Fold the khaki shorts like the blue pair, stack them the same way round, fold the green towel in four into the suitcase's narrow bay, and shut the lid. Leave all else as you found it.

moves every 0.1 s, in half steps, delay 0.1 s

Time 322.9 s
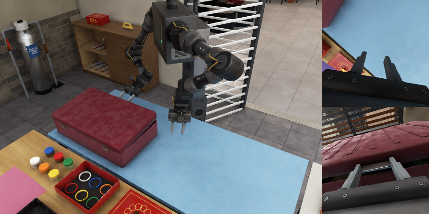C535 R431737605444521420418500557070e444698710 L515725506487598483599514503045e564618483

R497510497
R497510497
R497510497500502502500
R497510495
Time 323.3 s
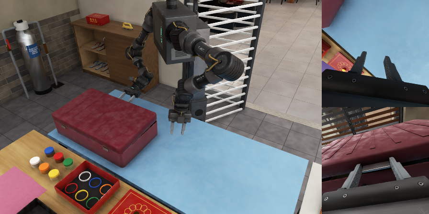C535 R431739605444520420418500557070e445699710 L515725506487598483599514503045e564618483

R497508495
R497508495502502500500
R497510495
R497510495e501502488
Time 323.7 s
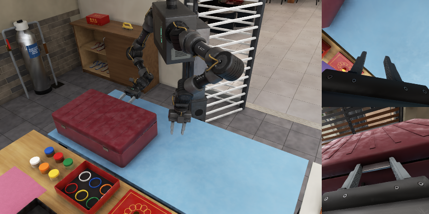C535 R431741605444520420418500558070e446700710 L515725506487598483599514503045e564618483

R497510495
R495508495
R495506495
R495504495
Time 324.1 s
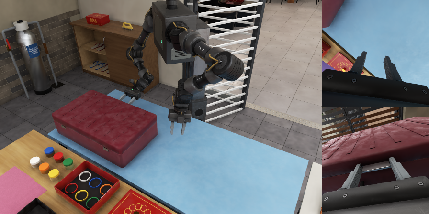C535 R431743605444521420418500558070e446700709 L515725506487598483599514503045e564618483

hold
R498500500500500500500
R497500497502502500500
hold
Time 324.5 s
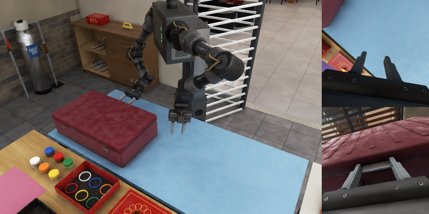C535 R431743605444521420418500558070e446700709 L515726506487598483599514503045e564618483

hold
hold
hold
R497500497500502502520
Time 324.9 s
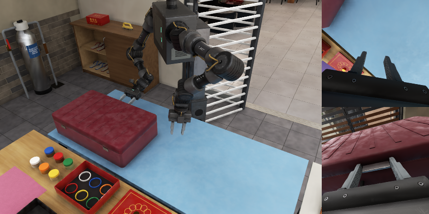C535 R431743605444521420418500558070e446700709 L515725506487598483599514503045e564618483

R495500495
hold
R497502495502502500500
R500502500
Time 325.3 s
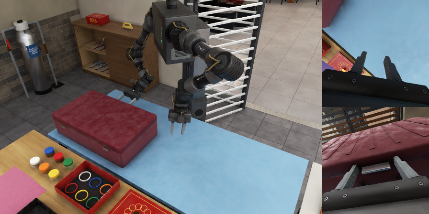C535 R430743605443521420419499558090e446700708 L515726506487598483599514503045e564618483

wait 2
R500500500
R500500500500500500503
R507498508
R514494521500500500507
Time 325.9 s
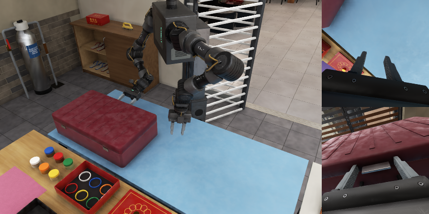C535 R430743605443521421419499558093e447700709 L515726506487598483599514503045e564618483

R525490536
R533486544498498500500
R532482548501500496500
R523480546508506493500
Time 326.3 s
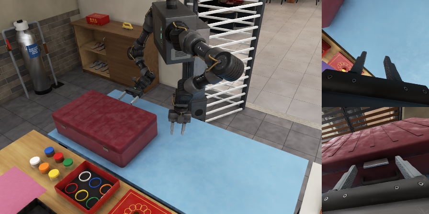C535 R436741612443521420418500558098e449700716 L515726506487598483599514503045e564618483

R511478545512512490500e517498543
R500478547515514487500e524498548
R488476555516516485500e519494551
R475474558516516485500
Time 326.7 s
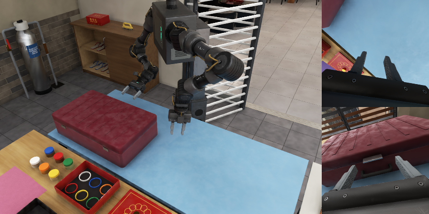C535 R437736622440533427423501564098e452699726 L515726506487598483599514503045e564618483

R467474558516516485500
R462474551515514487500
R467478540512510490500e501486531
R474482527508508493500e507490526
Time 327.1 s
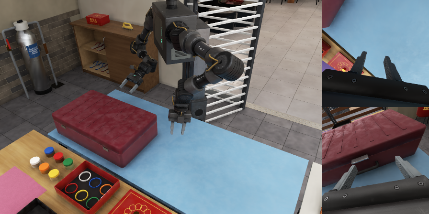C535 R431731633437546438430500572098e451695733 L515725506487598483599514503045e564618483

R484490517505506497500e503496515
Re499498504
R498498502500500500500
hold
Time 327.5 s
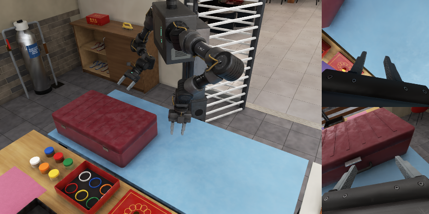C535 R428729636436550442433500574098e452694735 L515725506487598483599514503045e563618483

hold
hold
hold
hold
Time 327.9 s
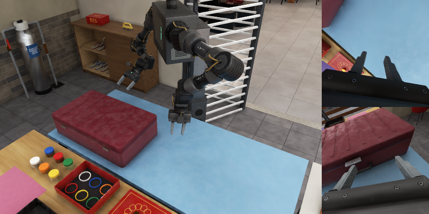C535 R428729636436550441432500574098e451694735 L515726506487598483599514503045e563618483

hold
hold
hold
hold
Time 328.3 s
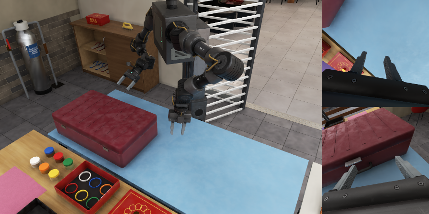C535 R428729636436550441432500574098e451694735 L515726506487598483599514503045e563618483

hold
hold
hold
hold
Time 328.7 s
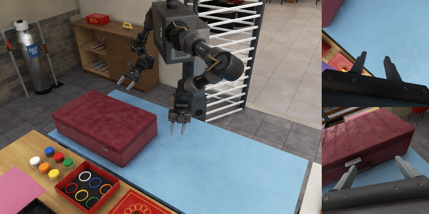C535 R428729636436550441432500574098e451694735 L515726506487598483599514503045e563618483

done
